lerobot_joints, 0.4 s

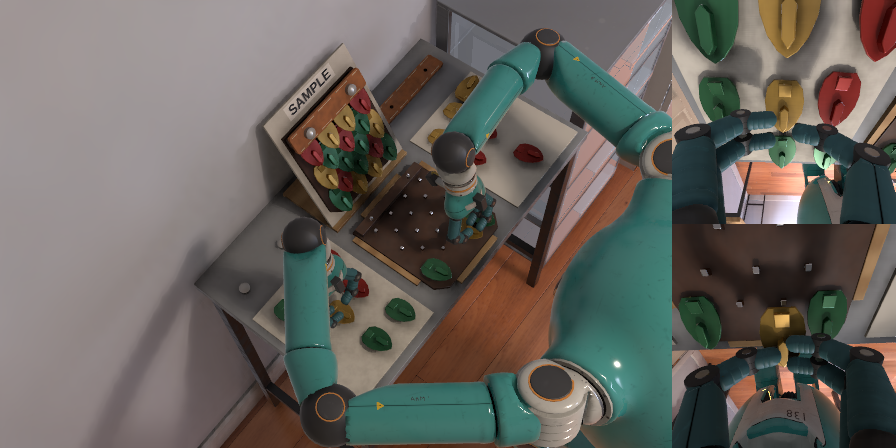R joints 108 51 -62 118 -75 97 9, 370 -54 54, -23 3 -97, -11 -99 0, 4, tips 0 -11 129, 12 10 131, -12 10 131. L joints 111 66 -72 95 -76 99 -42, 503 205 43, -24 3 -97, -12 -99 0, 14, tips 0 16 129, 12 -15 130, -12 -15 131. Torso joints 330. Base. Camera 72 649 1546, 32 -35 -88, -84 -54 -9
{"right_j1.pos": 108.4, "right_j2.pos": 50.9, "right_j3.pos": -61.8, "right_j4.pos": 117.8, "right_j5.pos": -75.2, "right_j6.pos": 96.7, "right_j7.pos": 8.6, "right_grip.pos": 3, "right_thumb_x.pos": 0.0, "right_thumb_y.pos": -11.3, "right_thumb_z.pos": 129.4, "right_index_x.pos": 11.5, "right_index_y.pos": 10.0, "right_index_z.pos": 130.8, "right_middle_x.pos": -11.5, "right_middle_y.pos": 9.9, "right_middle_z.pos": 130.7, "left_j1.pos": 110.6, "left_j2.pos": 66.3, "left_j3.pos": -71.6, "left_j4.pos": 95.1, "left_j5.pos": -75.9, "left_j6.pos": 99.1, "left_j7.pos": -42.2, "left_grip.pos": 11, "left_thumb_x.pos": 0.0, "left_thumb_y.pos": 16.1, "left_thumb_z.pos": 128.9, "left_index_x.pos": 11.5, "left_index_y.pos": -14.9, "left_index_z.pos": 130.3, "left_middle_x.pos": -11.5, "left_middle_y.pos": -15.3, "left_middle_z.pos": 130.5, "t1.pos": 330.1, "forward.pos": 0.0, "left.pos": 0.0, "turn_left.pos": 0.0}

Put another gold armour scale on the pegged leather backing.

{"right_j1.pos": 105.6, "right_j2.pos": 50.8, "right_j3.pos": -63.3, "right_j4.pos": 117.2, "right_j5.pos": -78.0, "right_j6.pos": 95.2, "right_j7.pos": 7.3, "right_grip.pos": 0, "right_thumb_x.pos": 0.0, "right_thumb_y.pos": 1.6, "right_thumb_z.pos": 120.3, "right_index_x.pos": 11.5, "right_index_y.pos": -2.0, "right_index_z.pos": 123.8, "right_middle_x.pos": -11.5, "right_middle_y.pos": -1.1, "right_middle_z.pos": 123.7, "left_j1.pos": 108.7, "left_j2.pos": 66.5, "left_j3.pos": -72.0, "left_j4.pos": 96.9, "left_j5.pos": -77.2, "left_j6.pos": 97.3, "left_j7.pos": -41.9, "left_grip.pos": 11, "left_thumb_x.pos": 0.0, "left_thumb_y.pos": 16.3, "left_thumb_z.pos": 128.9, "left_index_x.pos": 11.5, "left_index_y.pos": -15.0, "left_index_z.pos": 130.2, "left_middle_x.pos": -11.5, "left_middle_y.pos": -15.4, "left_middle_z.pos": 130.5, "t1.pos": 330.1, "forward.pos": 0.0, "left.pos": 0.0, "turn_left.pos": 0.0}
